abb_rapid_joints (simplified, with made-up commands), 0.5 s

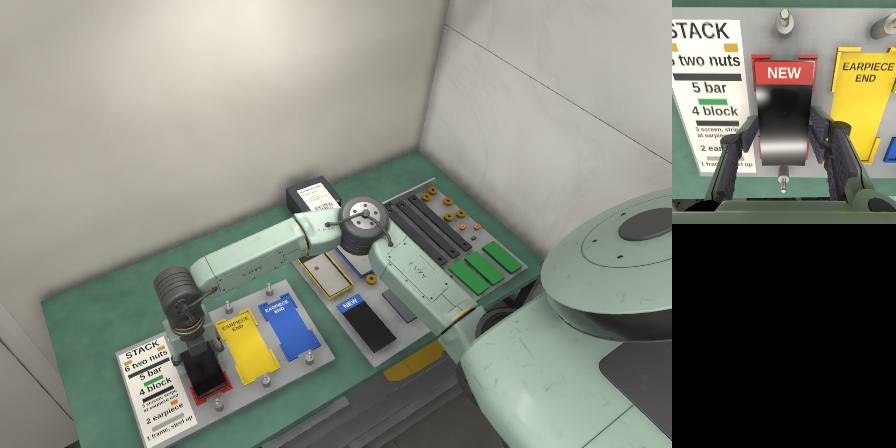R joints -5 105 -96 85 -75 85 90, 618 424 51, 0 1 -100, -3 -100 -1, 63. Torso joints 588. Base. Camera 62 479 1021, 56 -39 -73, -53 -84 4
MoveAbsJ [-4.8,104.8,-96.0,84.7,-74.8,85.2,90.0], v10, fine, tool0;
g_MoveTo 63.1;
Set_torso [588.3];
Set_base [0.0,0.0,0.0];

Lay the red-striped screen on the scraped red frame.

MoveAbsJ [-4.8,103.9,-96.9,84.9,-75.6,84.2,90.1], v30, fine, tool0;
g_MoveTo 60.8;
Set_base [0.0,-0.1,0.0];
